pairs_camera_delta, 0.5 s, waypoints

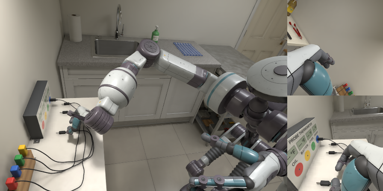R -345 145 830, -70 60 39, -8 -60 79, 10, tips 24 37 133, 26 80 135, 9 54 92. L 144 155 431, -90 -19 38, 42 -54 73, 119, tips 21 14 152, 30 -130 154, 6 -130 154. Base. Camera 1612, 14 -79 -60

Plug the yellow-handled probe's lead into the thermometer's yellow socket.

R: position x=-36 y=+34 z=+18 rotation rx=+0.1 ry=-0.1 rz=-0.7 thumb thumb_x=+1 thumb_y=+0 thumb_z=+0 index index_x=+0 index_y=+0 index_z=+0 middle middle_x=+0 middle_y=+1 middle_z=-1 | L: position x=+0 y=+0 z=+0 | base forward=+0 left=+0 turn_left=+0.0
